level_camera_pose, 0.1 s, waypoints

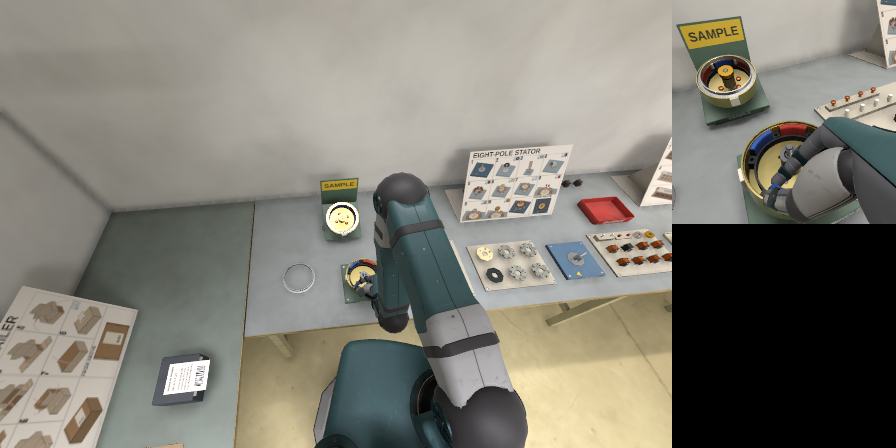R 75 881 361, -63 73 27, 56 18 81, 0, tips 16 36 124, 16 56 126, 7 44 67. Base. Head 14 55. Camera 1758, 0 82 57, 100 0 0
R519720340437573527556518581000t500500500i500500500m500500500 B500500500 E500500

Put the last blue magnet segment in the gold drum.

R518717341438574528556516582000t500505499i501495499 E496499
